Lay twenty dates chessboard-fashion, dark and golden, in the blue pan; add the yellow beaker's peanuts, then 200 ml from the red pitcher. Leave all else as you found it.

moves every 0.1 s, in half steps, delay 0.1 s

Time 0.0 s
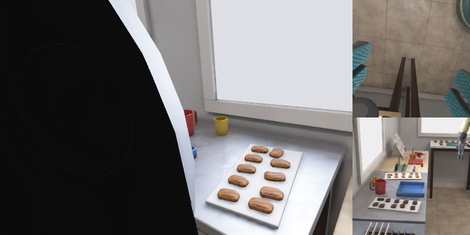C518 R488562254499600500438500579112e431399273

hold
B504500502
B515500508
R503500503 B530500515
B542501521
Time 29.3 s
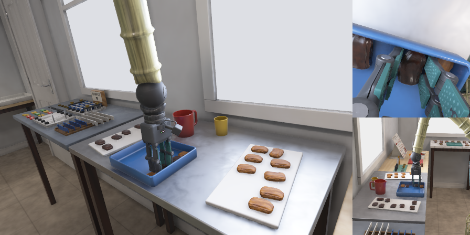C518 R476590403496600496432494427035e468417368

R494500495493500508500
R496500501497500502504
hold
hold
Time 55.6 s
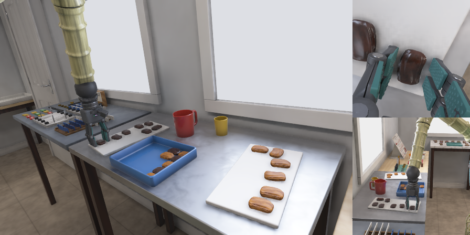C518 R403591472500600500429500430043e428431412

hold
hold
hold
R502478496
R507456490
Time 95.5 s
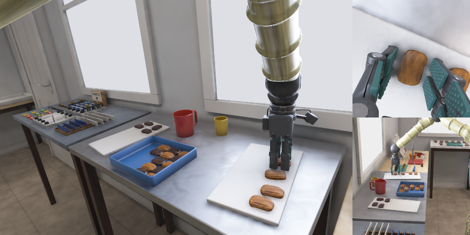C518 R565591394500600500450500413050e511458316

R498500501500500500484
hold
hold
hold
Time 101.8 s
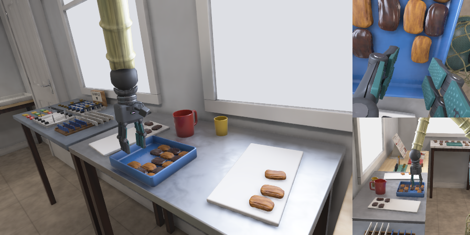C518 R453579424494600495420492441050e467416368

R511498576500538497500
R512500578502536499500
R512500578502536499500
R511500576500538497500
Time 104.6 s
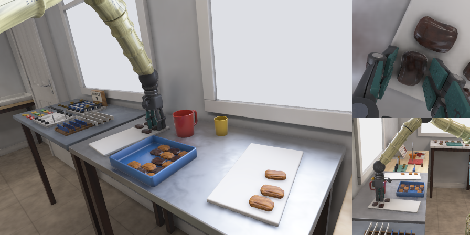C518 R464591497500600500422500563049e442448415

hold
hold
hold
hold
R498478497502494499500
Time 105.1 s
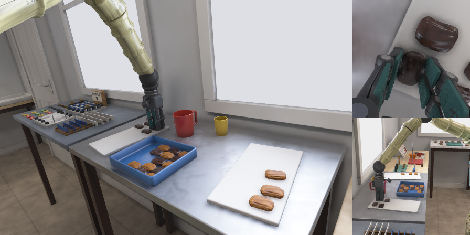C518 R465591497500600500422500563035e442448415

R497454485502484499500
R496444451500466500500
R496454416500450500500
R495472399500444500500
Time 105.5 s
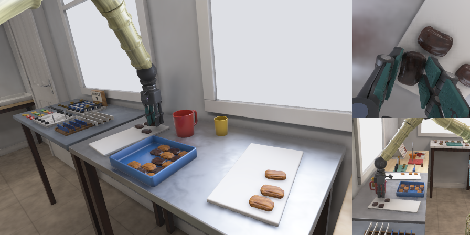C518 R464583492500600500414500551035e443439410

R495488392498444501500
R493498393498444501500
R492500392499442498500
R494502390499442498500e541466435
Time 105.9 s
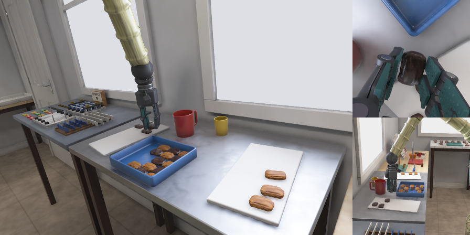C518 R463580470500600501401500511035e452427395

R494502390498444501500
R494504390498444501500
R495504395497444500500
R493504406497444500500
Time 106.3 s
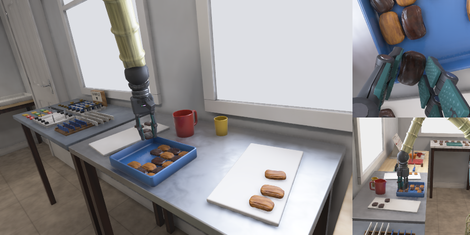C518 R462580446500600501405500468035e460420381

R494504420499444498500
R497508442500452500500
R498510464498464501500
R500508483497480500500
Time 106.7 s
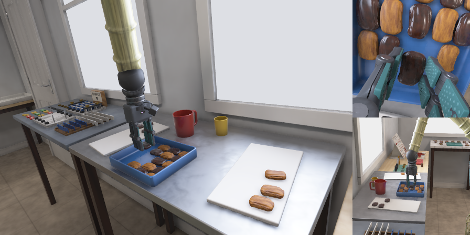C518 R461581428500600501426501433035e465417371

R499502496
hold
hold
R500528500
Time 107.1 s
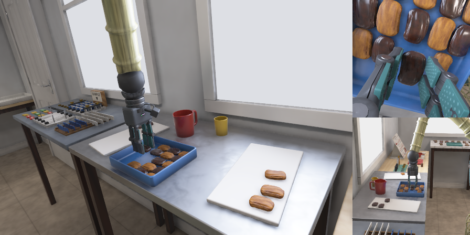C518 R460582426500600500432500426035e466417370

R500552500
R498546501
R495524496
R484508482
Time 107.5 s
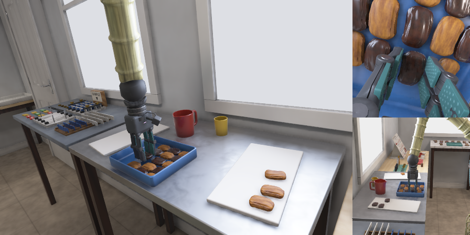C518 R460590426500600500432500426035e466422377

R474500472
R480494480495500504500
R488492491492500509500e550514460
R495496494488500511500e566528454
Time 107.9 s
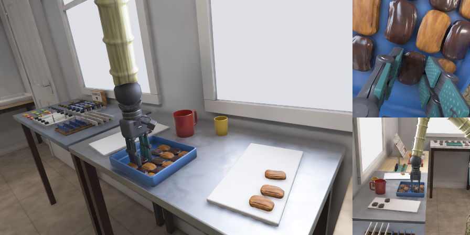C518 R456590422499600498432498427035e464421378

R496500491488500511500e557530463
R494500495493500508500e535520480
R496500501498500504504e512508493
Re502502499
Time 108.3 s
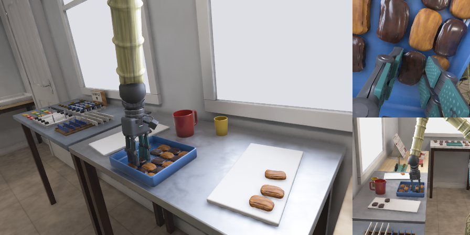C518 R455590420492599491433488427035e475426371

hold
hold
hold
hold
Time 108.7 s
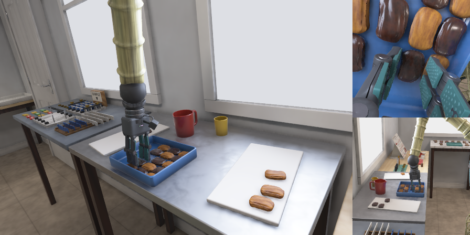C518 R455590420491599491433488427039e475426370

R499464498
R503432498
R525440489502496499500
R549468479502492499511e528490440
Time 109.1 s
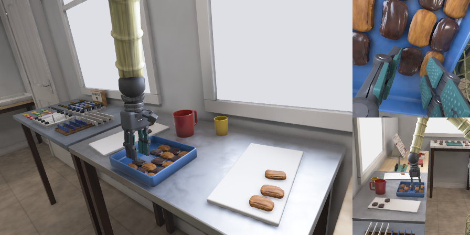C518 R456583420492599491433488427039e474422365

R575488470502492499500e540504433
R590496464503492498500e542512432
R595498460503490498500e542514429
R593498461502490496500e541516430
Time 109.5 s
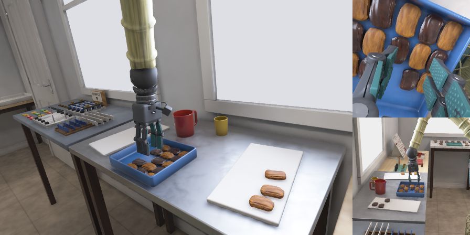C518 R471579414493599493437490423050e482421350

R593500461500492497500e537520433
R596502462502492499500e535520432
R595500460503490498500e532522432
R595500460502490496500e530522436
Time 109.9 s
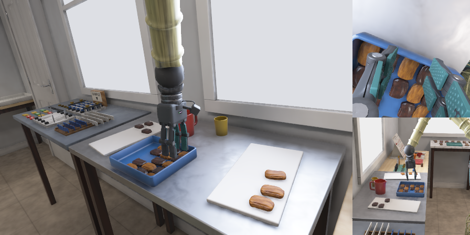C518 R491578405494600494443492418050e491426334

R593500461502490496500e527524438
R593502464502490496500e523526441
R594504463502490496500e523530443
R595502460502492496500e523530446
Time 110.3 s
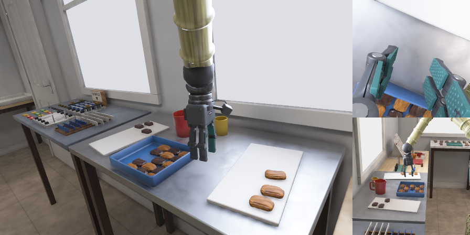C518 R512579396496600496449494414050e498432319

R593504461503492498500
R592504462503490498500
R593506461502490496500
R592508462502492496500
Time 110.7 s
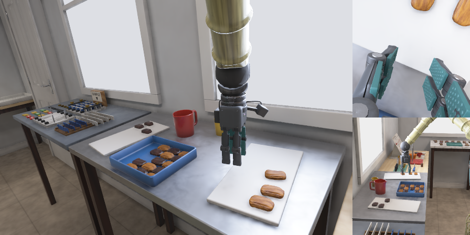C518 R533580388497600498455497411050e503439307

R582510467502492496500e517538465
R567512473502490496500
R544516482500492497500
R526518491500494497500
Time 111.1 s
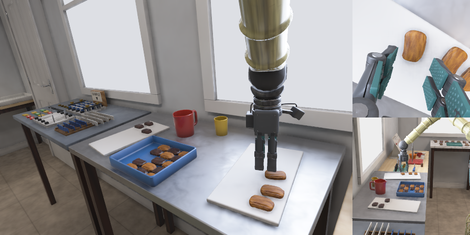C518 R551582380499600500462499408050e506448299

R510510497
hold
hold
hold
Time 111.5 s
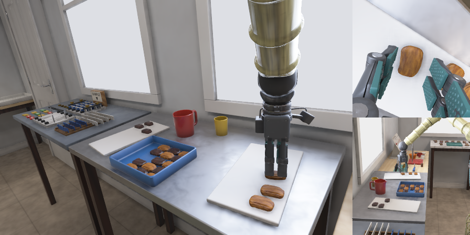C518 R555585379500600500464500407050e507450299

hold
hold
R497498502
hold
hold
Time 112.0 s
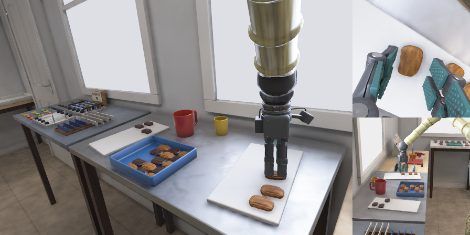C518 R555585379500600500464500407050e507450299

hold
R501518502500498500500
R502536503500494500500
R502532503
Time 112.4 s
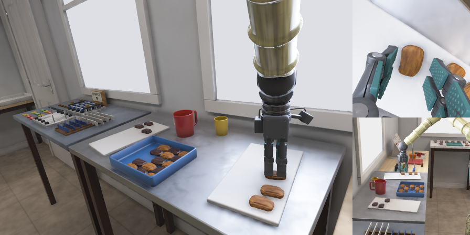C518 R555586379500600500465500406050e508451300

R500514503
hold
R497498500
R498500501500500500483
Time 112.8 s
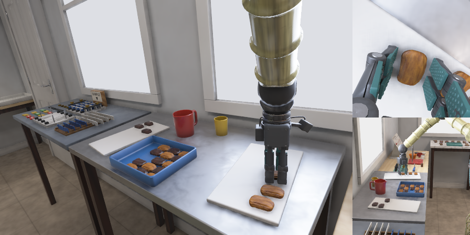C518 R555591379500600500467500406050e509453302

hold
hold
hold
hold
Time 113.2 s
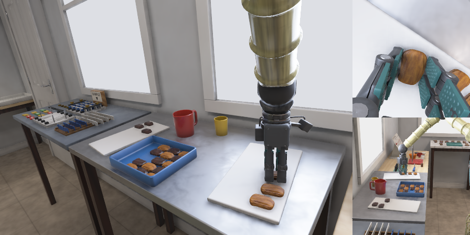C518 R555591379500600499467499406036e509453302

hold
R497476502
R486452508
R457446522502506499500e482462493
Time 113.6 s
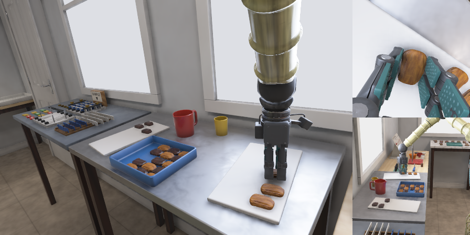C518 R555587380500600500467500406035e508452301

R426456537500510500500e480456510
R410474546500510500500
R405488550500510500500
R405496550500512503500
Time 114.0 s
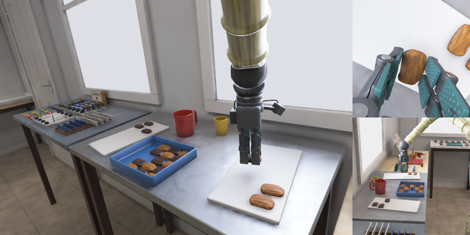C518 R539580388501600500460501408035e504442304

R405498550500512503500e481468559
R403500551501510502500e479470560
R402500549500510500500e476468565
R404500548498512501500e472468570
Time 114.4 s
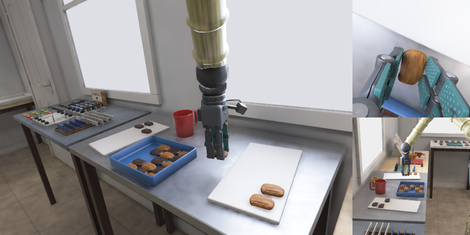C518 R518580399500600500453500412035e499434317

R405500550501512502500
R405500550501510502500
R404500548500510503500
R405500550500510503500
